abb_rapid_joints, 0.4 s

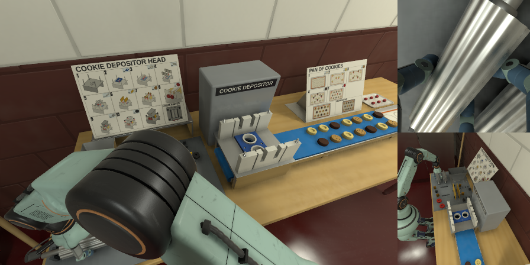R joints -56 39 85 -12 50 63, 297 474 816, 0 0 -100, 100 1 0, 55, tips 0 -38 151, 28 21 148, -27 21 148. Torso joints 184. Base. Camera 56 187 1437, 68 -21 -70, -29 -96 0
MoveAbsJ [-55.7,39.3,85.4,-11.7,49.6,62.5], vmax, fine, tool0;
g_MoveTo 55.4;
Set_thumb [0.0,-37.7,150.6];
Set_index [27.6,21.4,147.9];
Set_middle [-27.3,21.0,147.9];
Set_torso [184.5];
Set_base [0.0,0.0,0.0];

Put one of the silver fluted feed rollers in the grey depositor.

MoveAbsJ [-56.0,38.7,85.7,-11.7,49.9,62.7], vmax, fine, tool0;
g_MoveTo 42.2;
Set_thumb [0.0,-16.2,145.5];
Set_index [31.4,11.5,148.1];
Set_middle [-31.7,11.0,148.2];
